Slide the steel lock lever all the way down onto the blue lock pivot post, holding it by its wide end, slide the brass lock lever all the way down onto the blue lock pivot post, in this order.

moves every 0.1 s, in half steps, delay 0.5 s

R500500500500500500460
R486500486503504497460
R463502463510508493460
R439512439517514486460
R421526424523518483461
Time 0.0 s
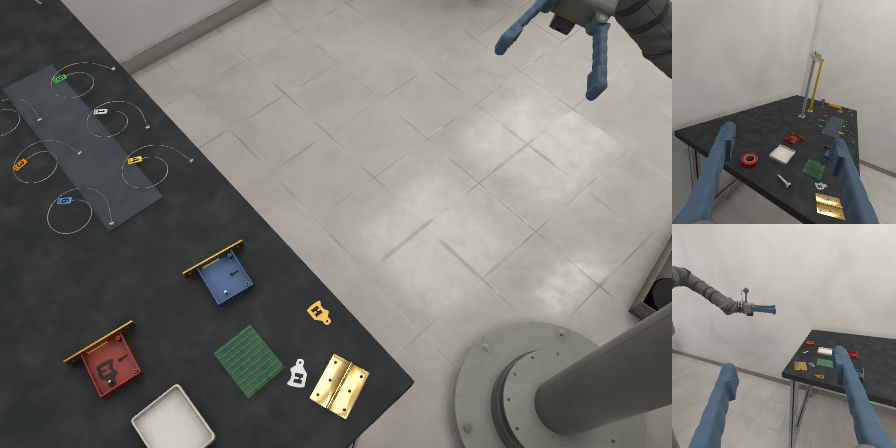C560 R571626382455507411412483543124e668669424 L514629240407507536536501593124e626586164

R411540414524522482500e422496519
R406548410525524480500e408496513
R408552408524524479500e395498506
R409552410523524477500e384494500
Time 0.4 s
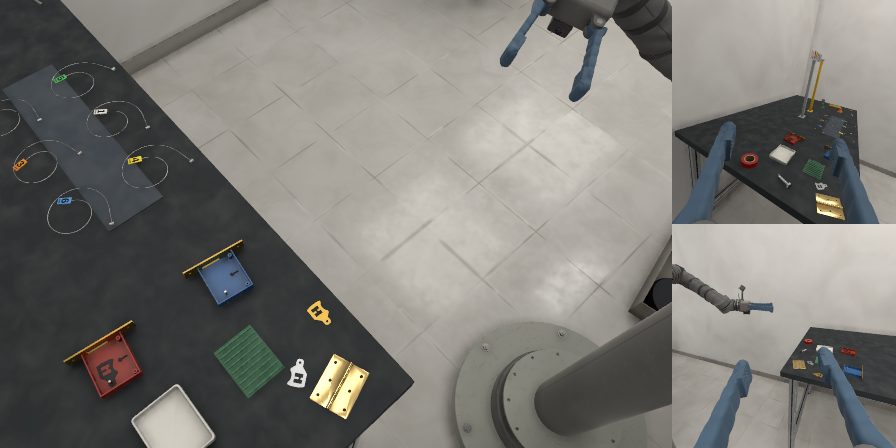C560 R566627377452513413412484545075e664669426 L514629240407507536536501593124e626586164

R408554411523524477500e374494488
R408556411523524477500e366492474
R408558411521526476500e360492459
R409558410521526476500e360484451
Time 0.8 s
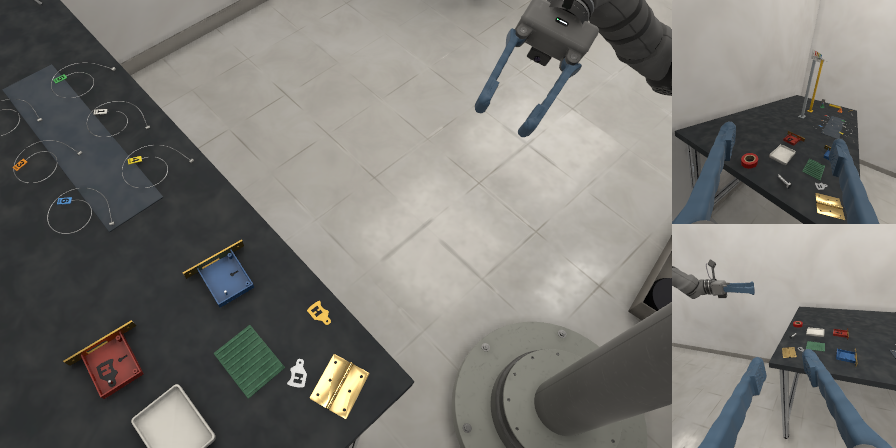C560 R552634362445530422416487553050e650668429 L514629240407507536536501593124e626586164

R409558410520526474500e357466459
R411558408520524474500e347424489
R412562410518524473500e337382510
R412564413518524473500e337360505
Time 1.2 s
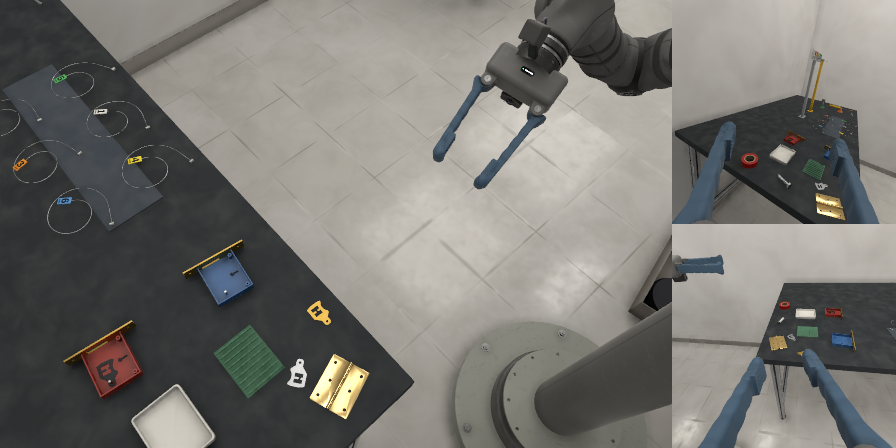C560 R538642349442545432421490561050e634667427 L514629240407507536536501593124e626586164

R412566418518526473500e347368472
R412566421518526473500e365392434
R412566418515524473500e381410404
R412568415515524473500e392414387
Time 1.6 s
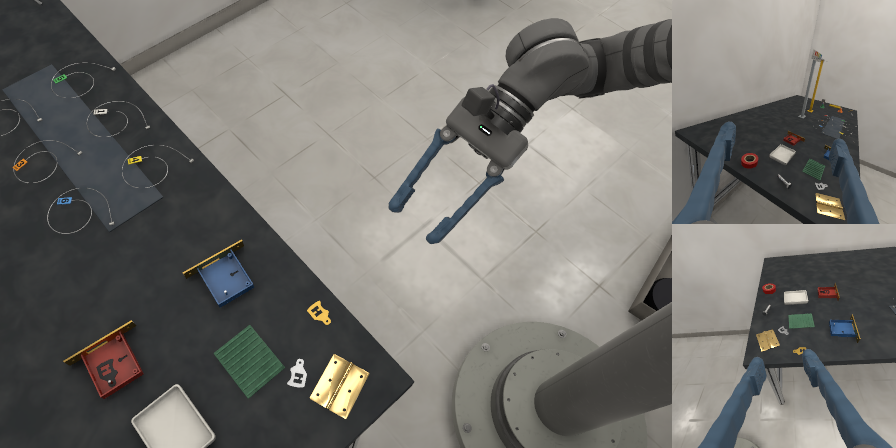C560 R524652334441560446429494570050e611662421 L514629240407507536536501593124e626586164

R415568415514524472500e403412376
R415568415514524472500e415410362
R421566421511524475500e432418356
R428562428511522477500e452430356
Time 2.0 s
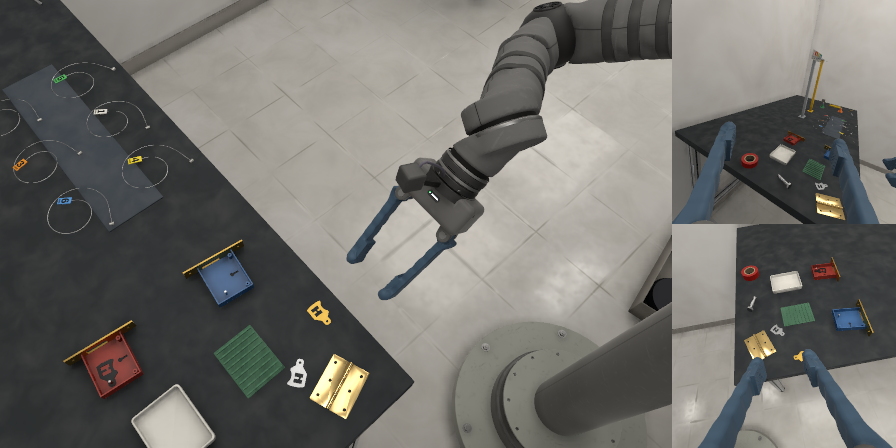C560 R507664318446575462440497580050e580639413 L514629240407507536536501593124e626586164

R442556442508518483500e470446371
R457550458506514486500e486468395
R473536473
R486520486
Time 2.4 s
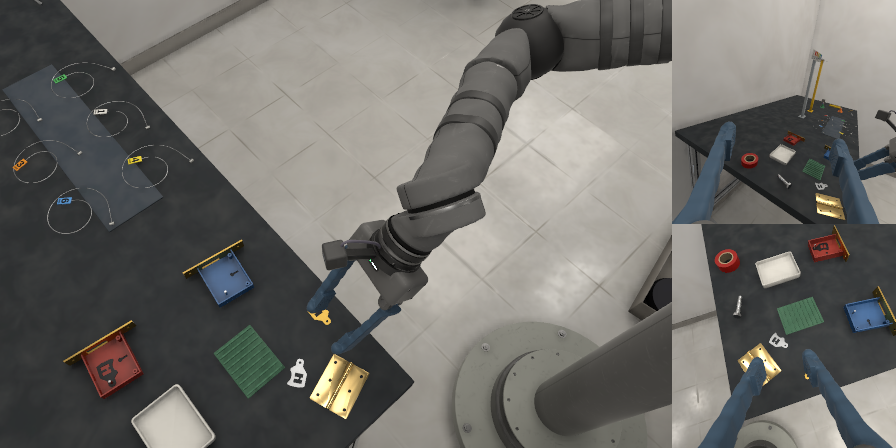C560 R495674305454585474450499586050e568628398 L514629240407507536536501593124e626586164

hold
R500504497
hold
hold
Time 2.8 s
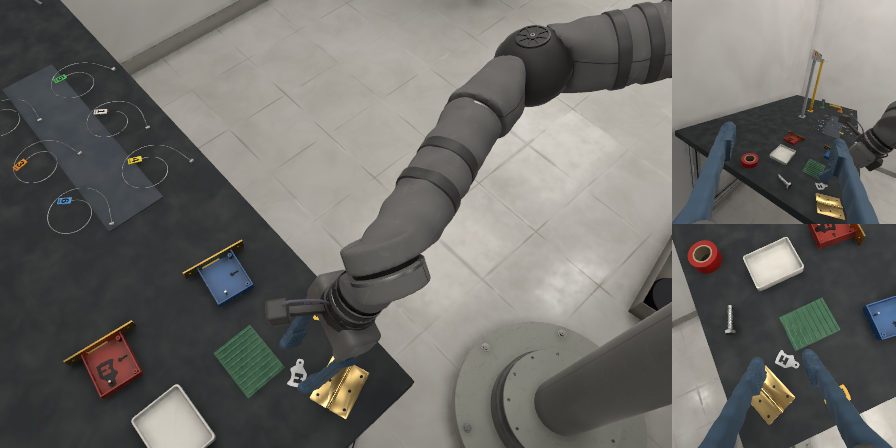C560 R485684296461591483459500591050e562618373 L514629240407507536536501593124e626586164

R500502500500500500460
R499506499500500500460
R497510497500500500460
R496512496
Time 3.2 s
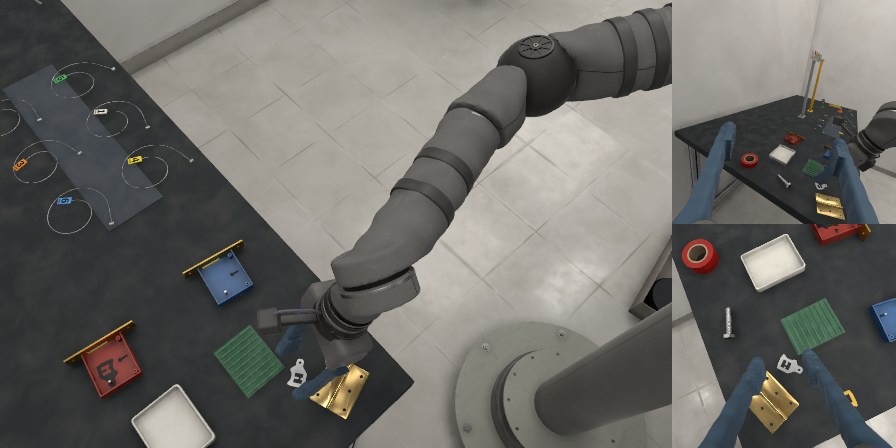C560 R485685295461591483459500591050e562618371 L514629240407507536536501593124e626586164

R496514496
R496514496500500500463
R497514494
R496514496
R499514496
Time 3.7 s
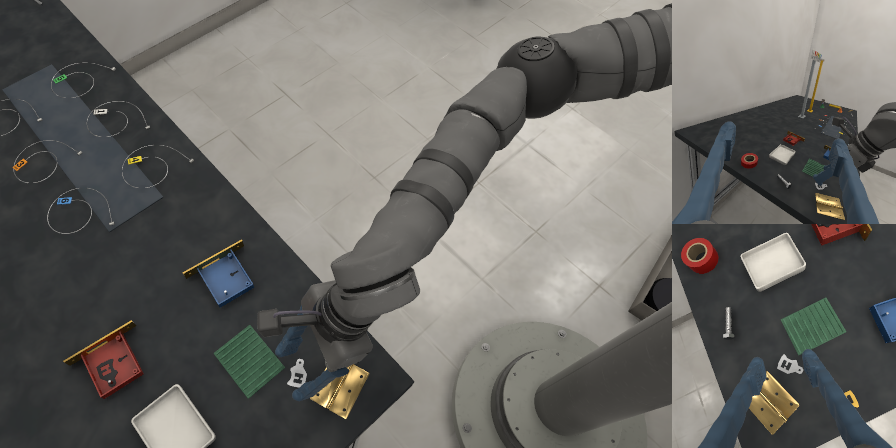C560 R485686295461591483459500591047e562619370 L514629240407507536536501593124e626586164

R497514497
R497514497
R496514496
R497514494
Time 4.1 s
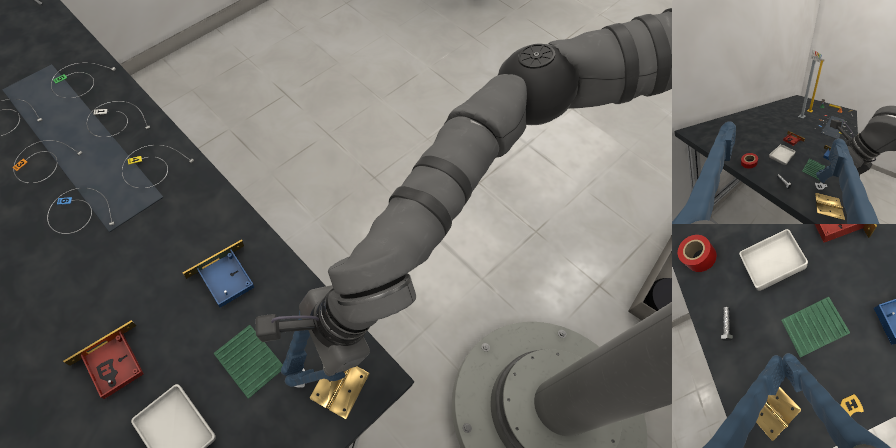C560 R484689294461591483459500591000e563620368 L514629240407507536536501593124e626586164

R497514494
R497514497
R497512497
R499512499
